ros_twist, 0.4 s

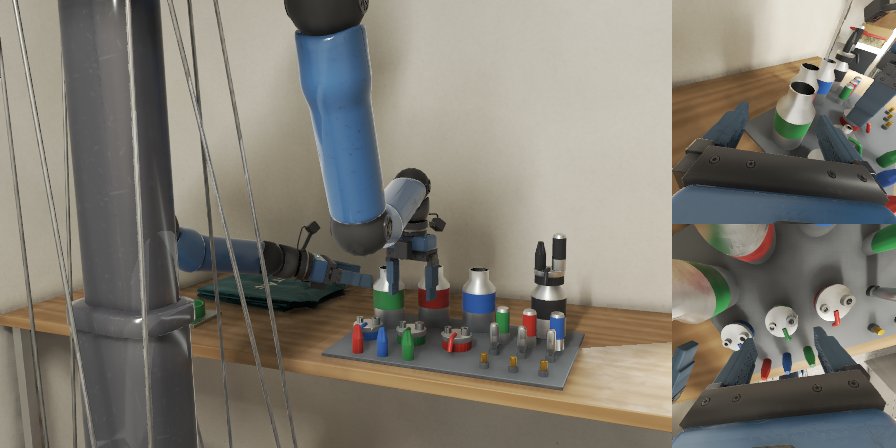R 516 -142 960, 0 0 -100, -10 -100 0, 80. L 581 17 964, 67 -69 -26, -72 -70 0, 94. Base. Camera -774 -730 1338, 85 51 -16, 51 -86 -3

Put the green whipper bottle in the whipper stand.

right_twist: {linear: {x: 0.000, y: 0.000, z: 0.000}, angular: {x: 0.00, y: 0.00, z: 0.00}}
right_gripper: {position: 0.080}
left_twist: {linear: {x: 0.033, y: -0.103, z: -0.095}, angular: {x: 0.00, y: 0.00, z: 0.00}}
left_gripper: {position: 0.094}
cmd_vel: {linear: {x: 0.000, y: 0.000}, angular: {z: 0.000}}
